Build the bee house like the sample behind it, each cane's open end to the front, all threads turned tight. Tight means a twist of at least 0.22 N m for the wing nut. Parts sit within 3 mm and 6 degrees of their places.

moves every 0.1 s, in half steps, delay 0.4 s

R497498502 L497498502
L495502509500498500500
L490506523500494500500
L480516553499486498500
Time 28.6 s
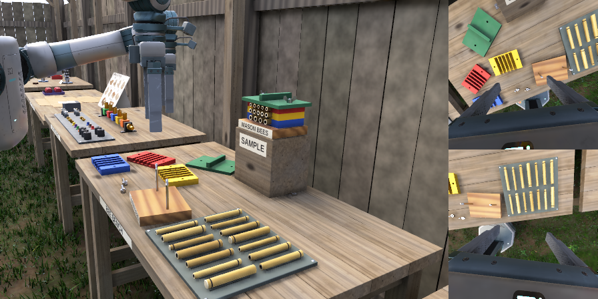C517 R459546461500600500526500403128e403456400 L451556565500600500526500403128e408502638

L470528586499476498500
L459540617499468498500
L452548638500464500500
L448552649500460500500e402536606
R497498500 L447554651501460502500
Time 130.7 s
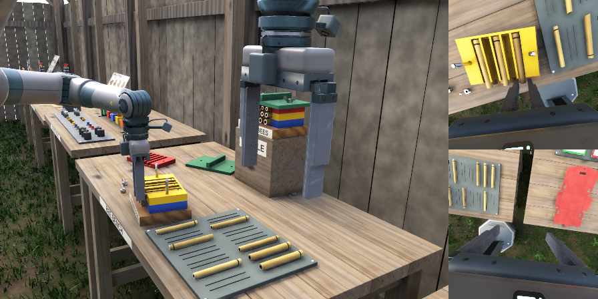C517 R517546377500600500551500414128e481457303 L438610507500600500536500407024e370540558

L516406485500500500507e530452500
L551416458500498500500e574460488
L584448433500494500500e622472469
L613484411500492500500
L624506402500492500500
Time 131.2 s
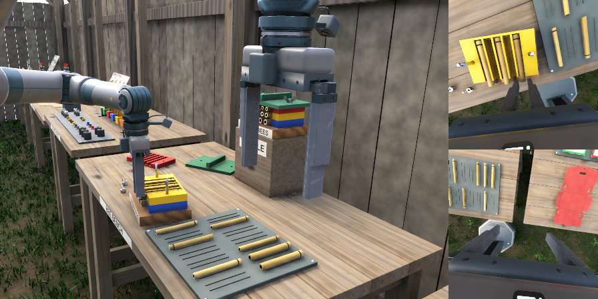C517 R517546377500600500551500414128e481457303 L439604507500600500536500407024e372536558

L627518400500492500500
L624528399500492500500
L624534399499492498500
L623538401499492498500
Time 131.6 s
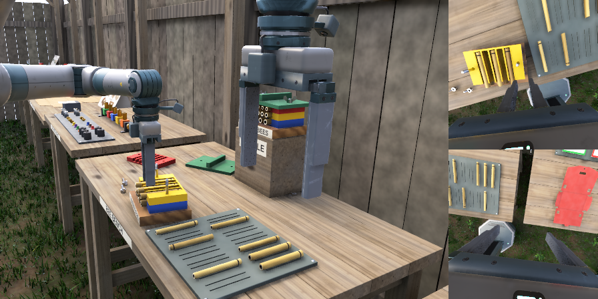C517 R517546377500600500551500414128e480458303 L452596497500600500539500408031e393533552

L624540402500492497500
L624542402500492497500
L623544401500492497500
L624544402500492497500
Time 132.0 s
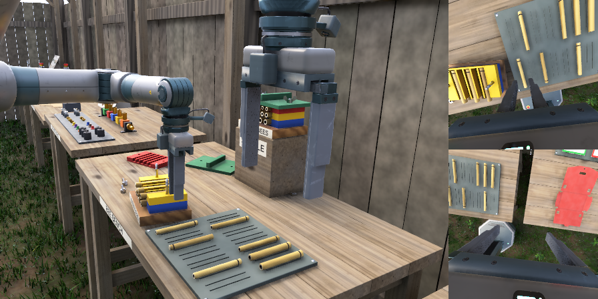C517 R517546377500600500551500414128e480458303 L473600480499600500543500410031e416537539

L618540407500492497500
L607536416500492497500
L586528434
L562522452499496496500
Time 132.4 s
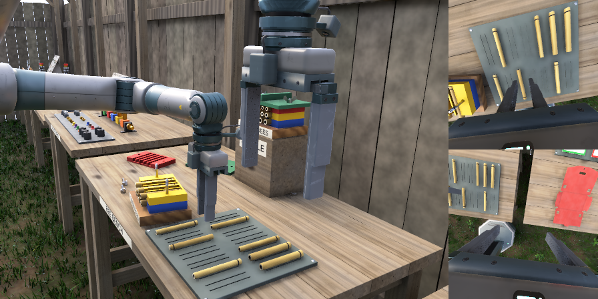C517 R517546377500600500551500414128e480458303 L493607464499600500547501412031e434541520

L535512473
L516506488
hold
hold
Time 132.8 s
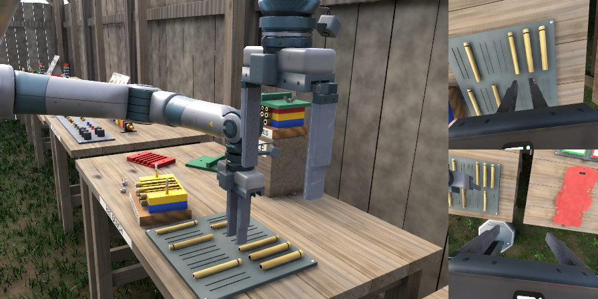C517 R517546377500600500551500414128e480457303 L510613451498600500550501414031e445543503

L498498501
hold
hold
hold
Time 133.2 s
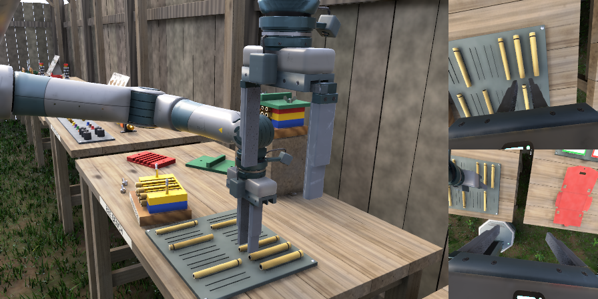C517 R517546377500600500551500414128e480457303 L513614449500600500551500414031e446543501

L497498502
hold
L497498502
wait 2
L500504503
L501514504
L501526504
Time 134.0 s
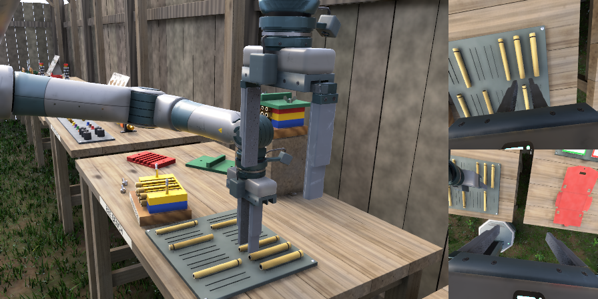C517 R517546377500600500551500414128e480457303 L513614449500600500551500414031e446543502

L500536503
L498536501
L497534500
hold
L497510500
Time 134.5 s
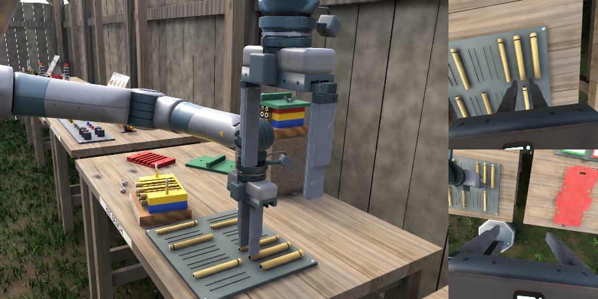C517 R517546377500600500551500414128e480457303 L514618449500600500551500414031e446545501

hold
hold
L498498501500498500479
hold
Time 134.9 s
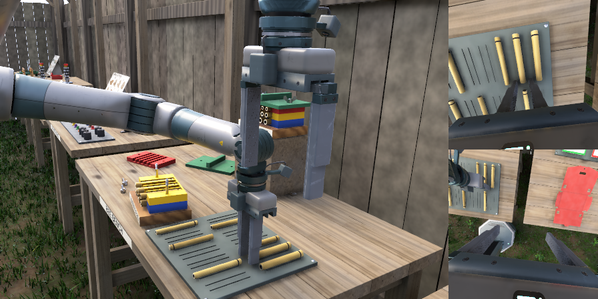C517 R517546377500600500551500414128e480457303 L514622449500600500551500414031e445548500

hold
L497498500500500500500
hold
L497498500500500500494
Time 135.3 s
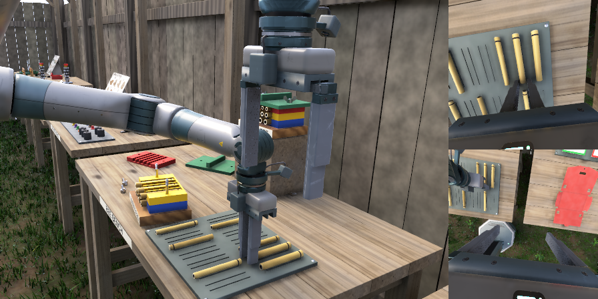C517 R517546377500600500551500414128e480457303 L514622449500600500552500414015e445548500

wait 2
L495484504
L492466509500502500500
L476438528
L458416550500504500500
L434408578500504500500
L417410599500506500500
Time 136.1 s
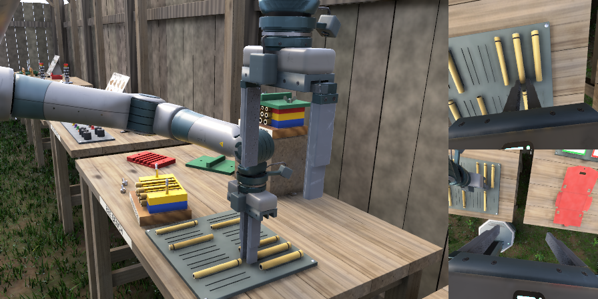C517 R517546377500600500551500414128e480457303 L514622449500600500552500414015e445547501

L405422613498506501500
L399432621498506501500
L395442623500506503500
L392448626501508502500
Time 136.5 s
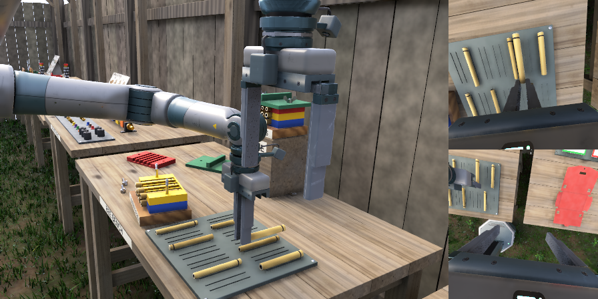C517 R517546377500600500551500414128e480457303 L507609458501600500550500413015e439540514

L390452623501508502500
L387456622500508503500
L382460619500506503500
L375466614500506503500
